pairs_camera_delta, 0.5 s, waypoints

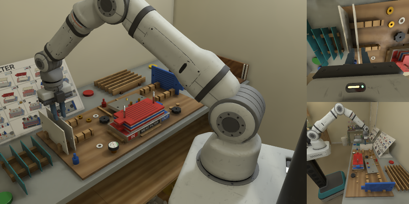R -357 51 1016, -1 86 51, 71 -35 61, 20. Base. Camera 703, 1 -86 -50

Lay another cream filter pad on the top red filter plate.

position x=+0 y=+20 z=+12 rotation rx=-0.3 ry=+0.0 rz=-0.1 grip=-4 | base forward=+0 left=+0 turn_left=+0.0
